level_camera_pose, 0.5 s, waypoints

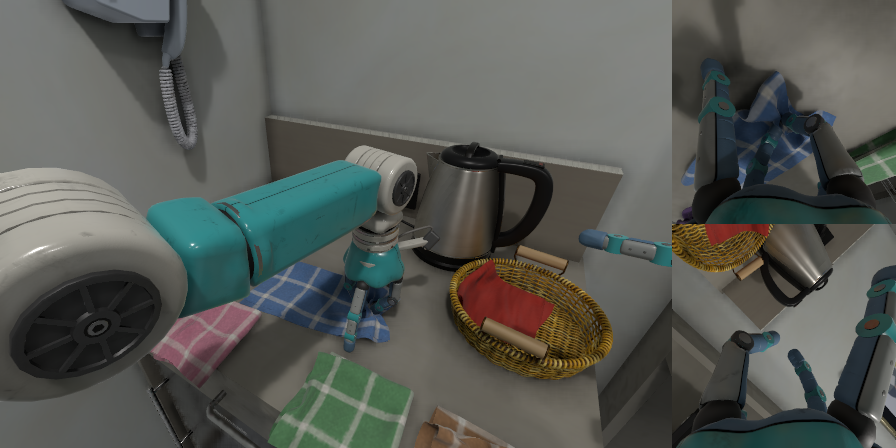R 318 158 239, 3 25 97, 0 -97 25, 18, tips 0 -16 123, 96 0 109, 0 16 123, -96 0 108. L 53 364 352, 2 100 3, 89 0 -46, 1, tips 0 6 123, 81 0 120, 0 -9 123, -76 0 122. Base. Head 17 32. Camera 507, 0 52 85, 100 0 0
R579540310503525597500403525018t500500500i500500500m500500500r500500500 L513591338502600503589500454001t500500500i500500500m500500500r500500500 B500500500 E500500

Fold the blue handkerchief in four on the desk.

R579540310503526597500403526017r501500501 L512587338509600495588490454000t500491495i505500497m500514493
